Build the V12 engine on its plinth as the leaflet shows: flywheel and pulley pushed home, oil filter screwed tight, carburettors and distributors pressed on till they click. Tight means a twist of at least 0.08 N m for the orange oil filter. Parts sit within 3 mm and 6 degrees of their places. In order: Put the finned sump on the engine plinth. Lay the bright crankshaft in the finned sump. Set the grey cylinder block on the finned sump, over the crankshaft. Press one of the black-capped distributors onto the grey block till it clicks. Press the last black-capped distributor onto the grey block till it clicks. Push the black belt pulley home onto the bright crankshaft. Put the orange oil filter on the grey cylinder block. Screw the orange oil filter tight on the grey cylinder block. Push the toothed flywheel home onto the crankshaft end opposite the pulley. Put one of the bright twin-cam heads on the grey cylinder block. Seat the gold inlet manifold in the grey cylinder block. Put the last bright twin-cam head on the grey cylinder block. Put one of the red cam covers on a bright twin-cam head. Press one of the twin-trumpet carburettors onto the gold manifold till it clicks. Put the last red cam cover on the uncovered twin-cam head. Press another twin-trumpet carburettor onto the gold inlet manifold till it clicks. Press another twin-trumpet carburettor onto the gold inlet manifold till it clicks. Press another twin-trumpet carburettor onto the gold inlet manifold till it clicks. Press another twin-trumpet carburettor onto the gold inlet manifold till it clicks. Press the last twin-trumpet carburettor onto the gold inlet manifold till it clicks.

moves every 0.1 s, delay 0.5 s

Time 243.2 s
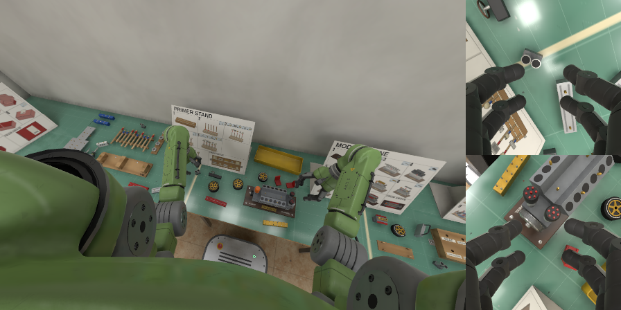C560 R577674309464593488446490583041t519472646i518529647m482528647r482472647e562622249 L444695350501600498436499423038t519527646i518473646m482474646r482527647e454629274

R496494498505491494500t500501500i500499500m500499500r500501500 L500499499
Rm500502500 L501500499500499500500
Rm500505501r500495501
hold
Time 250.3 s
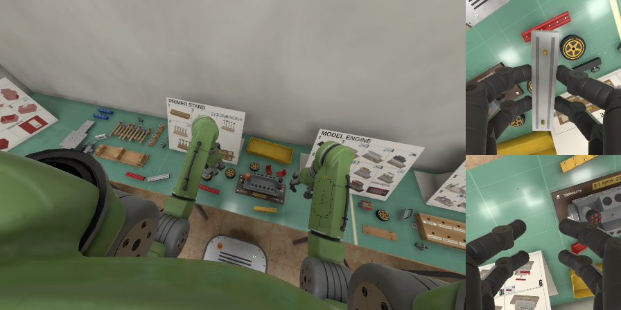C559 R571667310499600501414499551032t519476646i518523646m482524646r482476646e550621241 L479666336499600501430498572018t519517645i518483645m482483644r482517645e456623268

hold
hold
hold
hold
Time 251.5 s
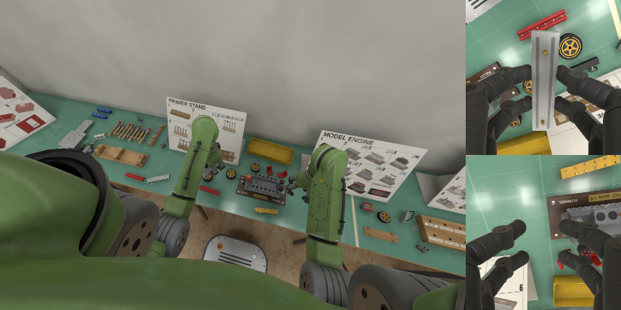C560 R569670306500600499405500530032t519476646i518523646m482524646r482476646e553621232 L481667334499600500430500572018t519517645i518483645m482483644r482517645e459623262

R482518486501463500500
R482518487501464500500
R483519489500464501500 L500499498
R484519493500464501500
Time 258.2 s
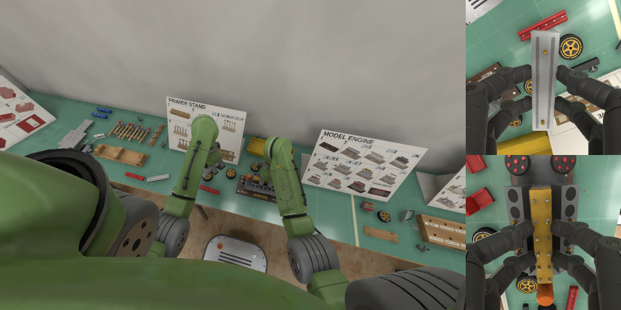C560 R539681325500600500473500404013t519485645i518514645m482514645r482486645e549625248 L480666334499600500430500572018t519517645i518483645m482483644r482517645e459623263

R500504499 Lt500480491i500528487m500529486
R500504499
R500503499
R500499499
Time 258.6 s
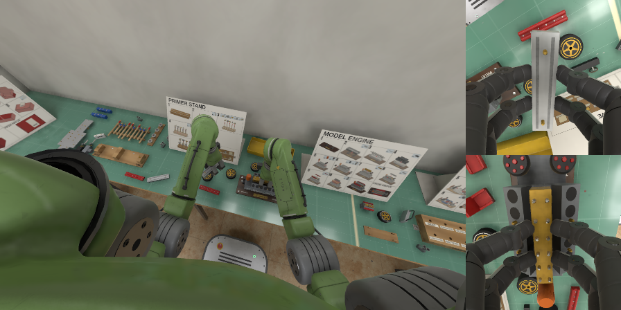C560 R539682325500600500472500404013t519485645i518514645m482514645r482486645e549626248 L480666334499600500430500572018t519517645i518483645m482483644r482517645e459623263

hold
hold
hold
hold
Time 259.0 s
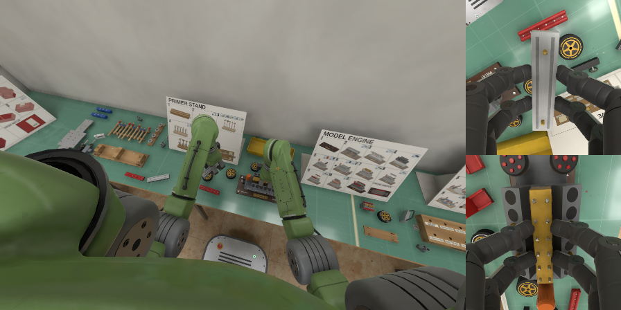C560 R539684325500600500472501404013t519485645i518514645m482514645r482486645e550626248 L480666334499600500430500572018t519517645i518483645m482483645r482517645e459623263

hold
Rt500515493i500477489m500476488r500524488
R501500498t500506498i500491497m500490497r500510497
Rt500499500i500501500m500501500r500499500
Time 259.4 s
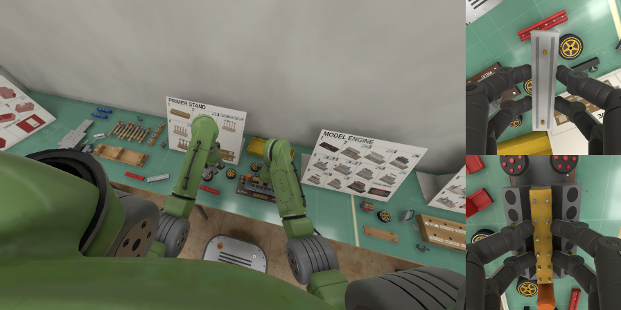C560 R539684325500600500472500404013t519485645i518514645m482514645r482486645e549626248 L480666334499600500430500572018t519517645i518483645m482483645r482517645e459623263

Rt500499500
Rt500498500i500502500m500502500r500498500
R500501499t500498500i500502500m500502500r500498500
Rt500494500i500507500m500506500r500494500
Rt500491501i500510501m500509501r500491501
Rt500489502i500512502m500511502r500489502
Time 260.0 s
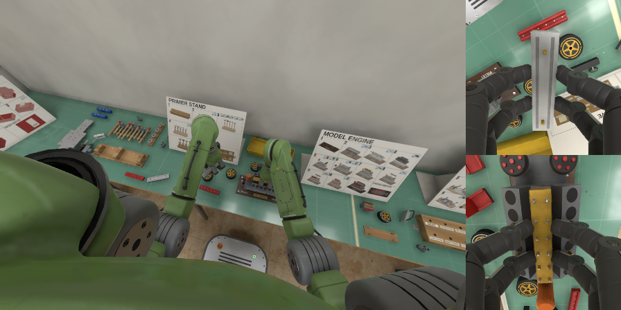C560 R539683325500600500472501404015t519484645i518514645m482515645r482485645e550626248 L480666334499600500430500572018t519517645i518483645m482483645r482517645e459623263

R500501499500500499500t500488503i500512502m500511502r500489502
R500502498t500495501i500511502m500511502r500489502
Rt500501500i500511502m500510502r500493501
Ri500501501m500501501r500504499
Rt500505499i500489498m500494499r500511498
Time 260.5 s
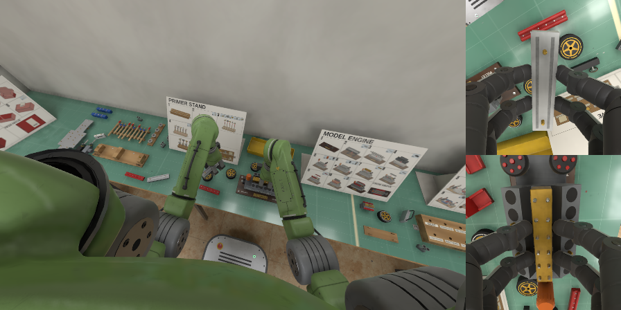C560 R539683325500600501472501404023t519480644i518519645m482520645r482481645e550626248 L480666334499600500430500572018t519517645i518483645m482483645r482517645e459623263

Rt500510497i500480495m500487497r500518495
R501501498t500511497i500480494m500486496r500518495 L502499499500501500500
R502490498t500505499i500487497m500493498r500511497 L514500501498506498500
R505477497500502500500t500495502i500504502m500506502r500496502 L529501502495513496500
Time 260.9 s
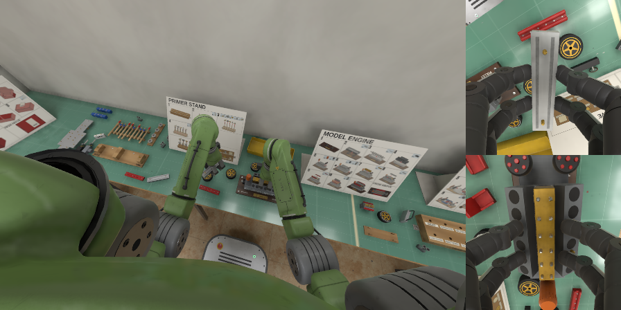C560 R539683325501600501472501404039t519473646i518528646m482523645r482472646e549626248 L480666334499600500430500572018t519517645i518483645m482483645r482517645e459623263

R519474491500512500500t500489503i500516504m500515504r500486504 L540501503492519495500
R533479483499524500500t500494502i500512504m500511504r500489504 L546501503491522494500
R542483479499529501500t500497501i500508502m500508502r500492502 L550501503491522494500
R544485479500530500500e504499491 L550502503490522495500e524485534
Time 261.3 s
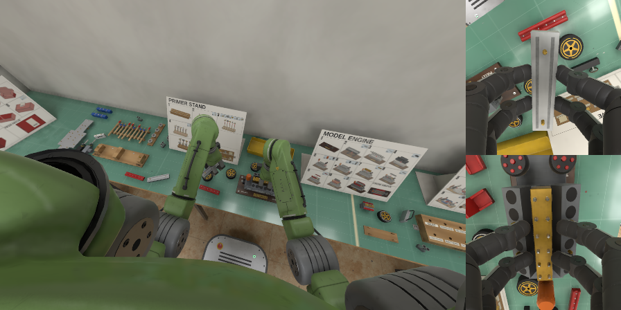C560 R540683325501600500472501404013t519483644i518512642m482513643r482486643e550626248 L482666334500600500431500573018t519517645i518483645m482483645r482517645e459622264

R543487479500529500500e503502494 L550502504490523496500e528480537
R540488480499528500500 L550502504490523496500
R533490484499523499500e502489491 L550505504489522497500e519493520
R525492487499518499500 L549508504489523498500e542488540
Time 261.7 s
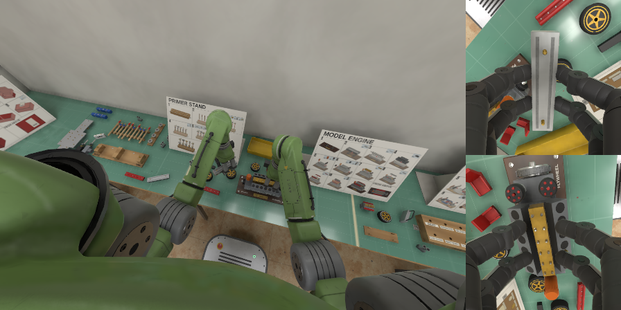C560 R549673319501600500450500413031t519475646i518523646m482523646r482477646e552623242 L499667335505599486455514588018t519517645i518483645m482483645r482517645e466619276

R514495492499510500500 L545514504489522500500
L539519503491520500500
L529520501494516500500
R499500498500500499500 L518517498496511500500
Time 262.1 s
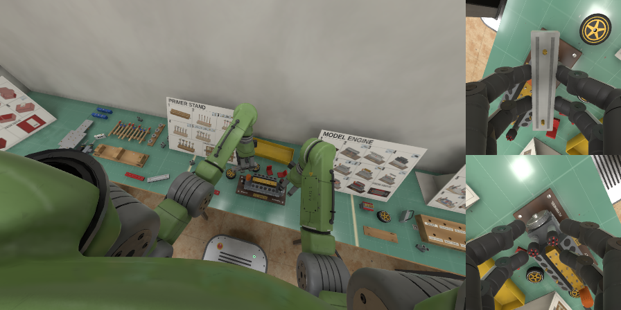C560 R565668312499600500422500437033t519475646i518524647m482525646r482475647e553624238 L518669336503596471483529594018t519517645i518483645m482483645r482517645e476613289

L507516494
R498499498 L500515492501501499500e502507498
L497510494501500499500e499505497
Le499502499
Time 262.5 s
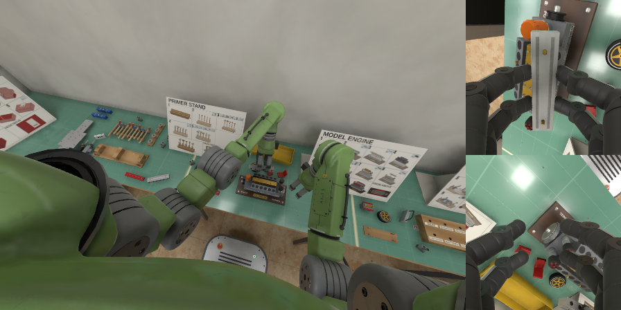C560 R572666309499600500413499451033t519475646i518524647m482525646r482475647e553622236 L537674337491589456513545588018t519517645i518483645m482484645r482517645e495608305

hold
hold
hold
hold
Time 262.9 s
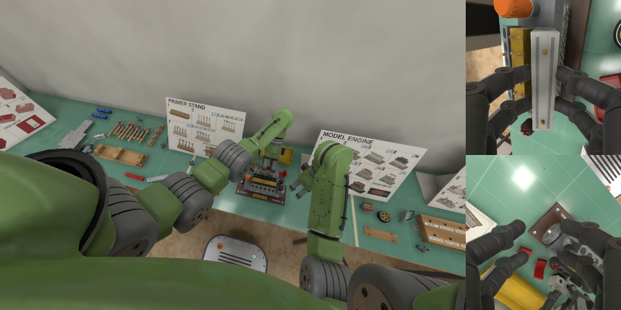C560 R571667308500600500413500451033t519475646i518524647m482525646r482475647e553622236 L542683335485587453522549584018t519517645i518483645m482483645r482517645e501608308

R498499499
hold
R498499499 L498499499
hold
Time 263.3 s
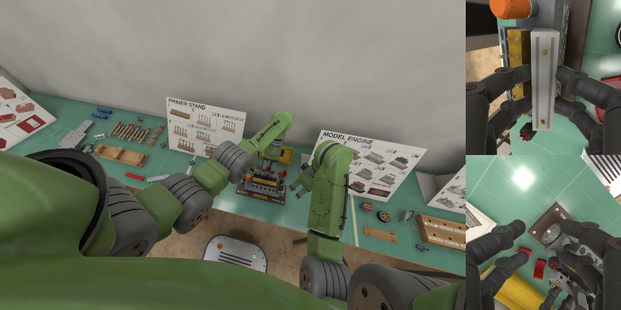C560 R572667308500600499413500451033t519475646i518524647m482525646r482475647e553622236 L542683335486587454522549585018t519517645i518483645m482483645r482517645e501609307

hold
hold
hold
L499501497
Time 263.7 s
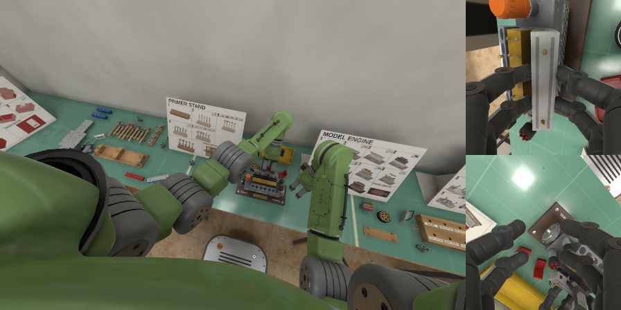C560 R571667309500600500413500451033t519475646i518524647m482525646r482475647e553622236 L541683335486587454522548585018t519517645i518483645m482483645r482517645e501609307

L499503496500501500500
L498504496
L498503497
L498504496
L498504496
hold
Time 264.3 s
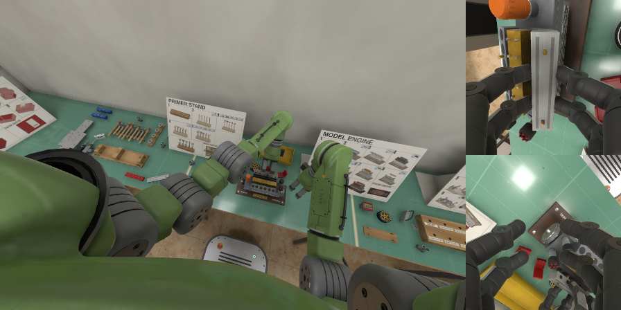C560 R571667308500600499413500451033t519475646i518524647m482525646r482475647e553622236 L541683334486587454522548585018t519517645i518483645m482483645r482517645e501609307

hold
Lt500489496i500517494m500517494r500483494
Lt500499500i500502500m500502500r500498500
Lt500501500i500499500m500499500r500501500
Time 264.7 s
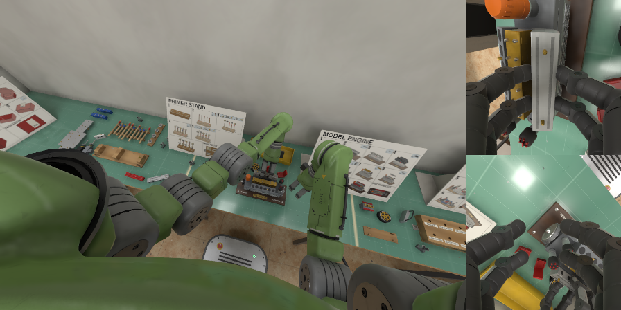C560 R571667308500600500413500451033t519475646i518524647m482525646r482475647e553622236 L541686333485587454523549584018t519517645i518483645m482484645r482517645e500610306

Lt500501500i500499500m500499500r500501500
Lt500502499i500498499m500499499r500501499
Lm500499500r500501500
Lm500499500r500501500
Li500499500m500499500r500501500
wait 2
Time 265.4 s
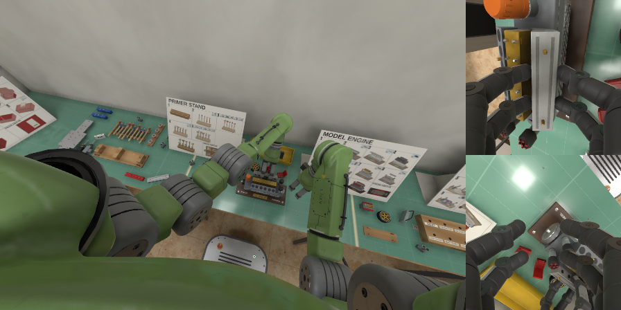C560 R571667308500600499413500451033t519475646i518524647m482525646r482475647e553622236 L541686333486587454523549584022t519519645i518481646m482481645r482519646e500610306

L498487507500498500500t500501500i500498500m500498500r500502500
L495477516501495501500
L481479523503483505500t500502501i500497501m500497501r500503501
L464488526505471509500t500503501i500496501m500496501r500503501
L454493527506466510500t500504501m500496501r500503500
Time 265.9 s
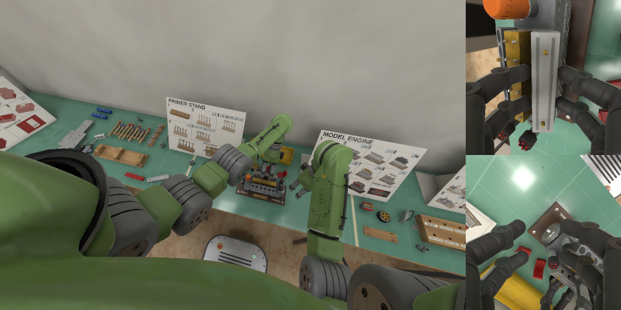C560 R571667308500600500413500451033t519475646i518524647m482525646r482475647e553622236 L541686333485587454523549584025t519521645i518480645m482480645r482521645e500611306

L451495527506464510500t500503501i500497501r500503500e468506502
L449497524505463511500t500502501m500498501
L449499521504464511500m500498501
L449501519504464511500r500501501
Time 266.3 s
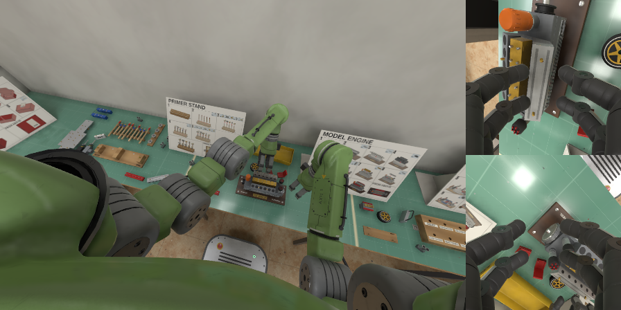C560 R571667308500600499413500451033t519475646i518524647m482525646r482475647e552622236 L533679342491589455498545589030t519523645i518477645m482477645r482523646e494606310

L449503516504464510500t500501500i500499500
L447504512504463510500
L447504510504463510500
L447505507503463510500
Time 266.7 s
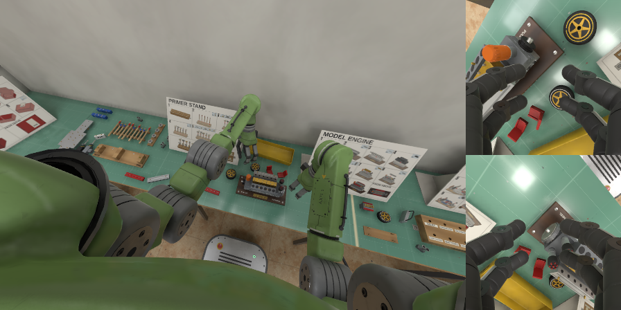C560 R571667308500600499413500451033t519475646i518524647m482525646r482475647e553622236 L513677354501591460445534576035t519526646i518474646m482474646r482526646e481608310

L446506504503463510500
L446506501503463509500
L446507498502463509500
L447508495502463509500e481509484
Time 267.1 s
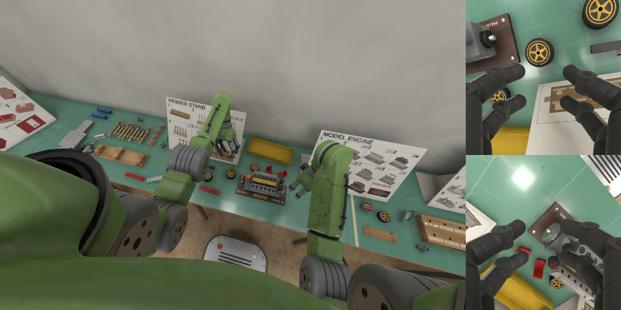C560 R571667308500600499413500451033t519475646i518524647m482525646r482475647e553622236 L494679360507594466412522542037t519527646i518474646m482474647r482527647e471609307

L448508493503463508500
L448509489503463508500
R500499499 L449509486502463508500
L450511484502462507500
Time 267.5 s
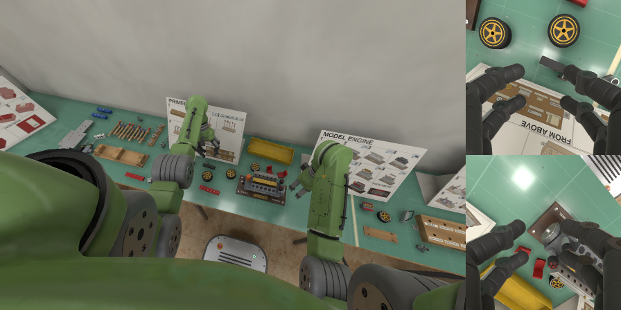C560 R571667309500600499413500451033t519475646i518524647m482525646r482475647e553622236 L468682363511597477402507481037t519527646i518473646m482474647r482527647e458612301

L451512482502462507500
L452513479502463507500
L454514477502463507500
L457515476503464507500
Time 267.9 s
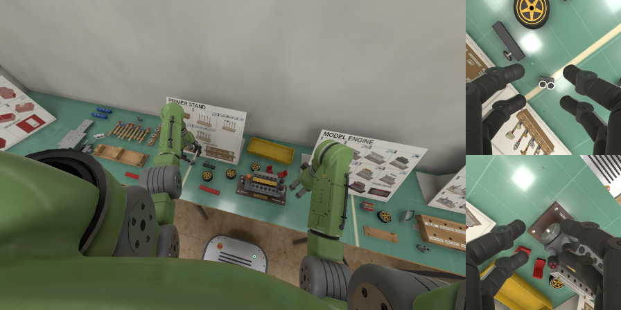C560 R572666309500600499413500451033t519475646i518524647m482525646r482475647e553622236 L448685360511598485422499437037t519527646i518473646m482474647r482527647e453614294

L460515476503467506500
L468512479502473505500
L477509485501480504500
L488505492501489503500
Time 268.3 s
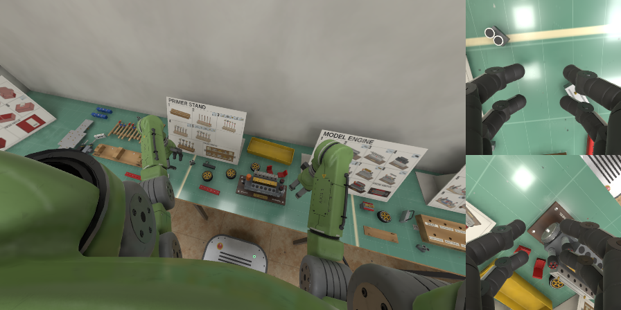C560 R572666309500600499413500451033t519475646i518524647m482525646r482475647e553622236 L424692351507600494476496403037t519527646i518473646m482474647r482527647e447617284

L496501497
hold
hold
hold
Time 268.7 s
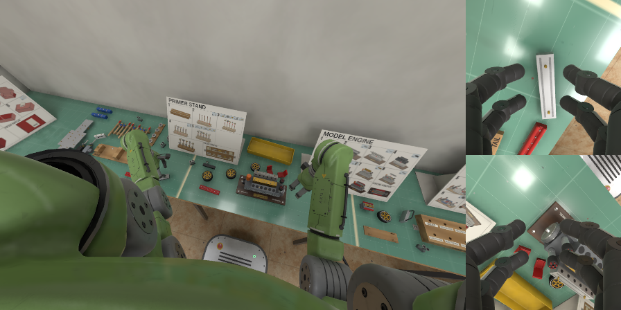C560 R572666309500600500413500451033t519475646i518524647m482525646r482475647e554622236 L409697344502600499518499402037t519527646i518473646m482474647r482527647e445620278

hold
hold
L502500499
hold
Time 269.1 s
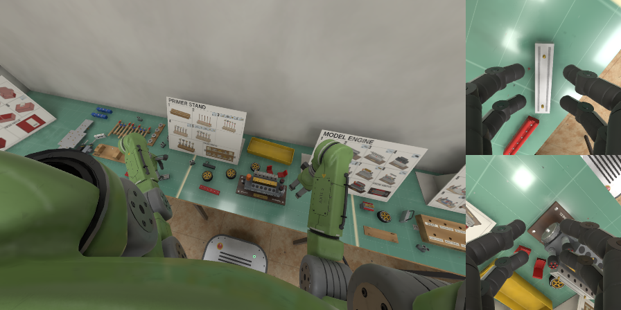C560 R572666309500600499413500451033t519475646i518524647m482525646r482475647e553622236 L408698343500600500521500402037t519527646i518473646m482474647r482527647e445620278

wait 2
L493509497
L487519496
L488522497
L492518498
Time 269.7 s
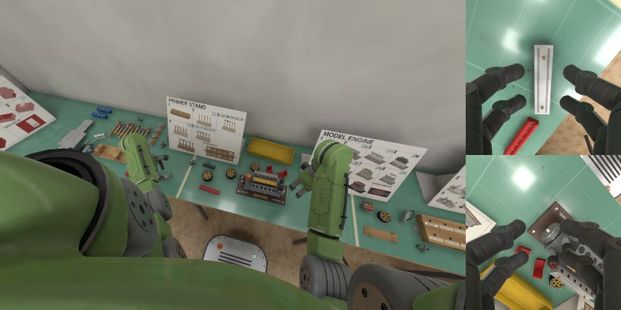C560 R572666309500600499413500451033t519475646i518524647m482525646r482475647e553622236 L408698343500600500521499402037t519527646i518473646m482474647r482527647e446620277

L496516498
L499514498
L501507499
hold
